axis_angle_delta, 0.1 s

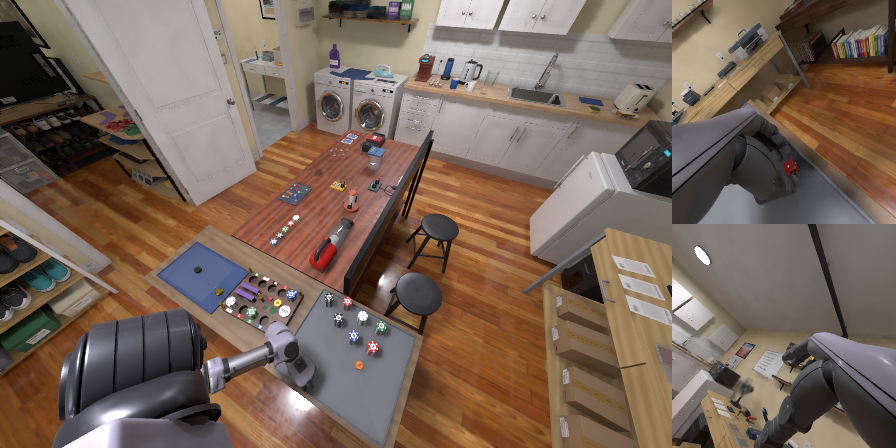R 317 -250 429, 88 0 -47, 47 0 88, 96, tips 15 -12 123, 26 105 124, 5 106 125, -16 106 122, -40 102 103. L 158 237 29, 0 0 -100, -21 98 0, 27, tips 15 -26 124, 22 -67 125, 5 -68 125, -11 -40 67, -27 -38 60. Base. Head 59 48. Camera 200 68 998, 34 57 -75, 86 -51 0

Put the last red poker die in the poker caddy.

right position: 0.0 0.0 0.0; thumb: 0.0 0.0 0.0; index: 0.0 0.0 0.0; ring: 0.0 0.0 0.0
left position: 0.0 -0.1 -0.5; rotation: 0.13 -0.94 -0.32 0.1; gripper: 2.7; thumb: 0.0 0.0 0.0; index: 0.0 -0.1 0.0; middle: 0.0 0.0 0.0; ring: 0.0 0.0 0.0; little: 0.0 0.1 -0.1
base: 0.0 0.0 0.0
head: -0.2 0.0
